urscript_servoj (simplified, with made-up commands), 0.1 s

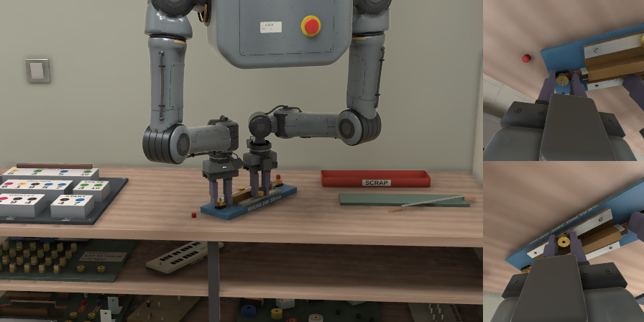R joints -1 3 -26 90 -53 -87 -117, 332 -48 45, 0 0 -100, -27 96 0, 27. L joints -12 8 -41 102 41 -87 13, 280 86 45, 0 1 -100, 21 -98 -1, 31. Torso joints 634. Base. Camera -1661 488 713, 94 -23 -27, -24 -97 -1
right: servoj([-0.0127, 0.0473, -0.4568, 1.5724, -0.9209, -1.5233, -2.0366])
right: rq_move(183)
left: servoj([-0.2056, 0.1455, -0.7211, 1.7783, 0.7136, -1.5227, 0.2272])
left: rq_move(170)
set_torso([0.634])
set_base([0.000, 0.000, 0.0000])

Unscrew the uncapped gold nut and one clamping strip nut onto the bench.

right: servoj([-0.0507, 0.0499, -0.4715, 1.6087, -0.7028, -1.5342, -1.7622])
left: servoj([-0.2367, 0.1544, -0.6606, 1.8038, 0.4717, -1.5195, -0.0632])
set_base([0.000, 0.000, -0.0001])
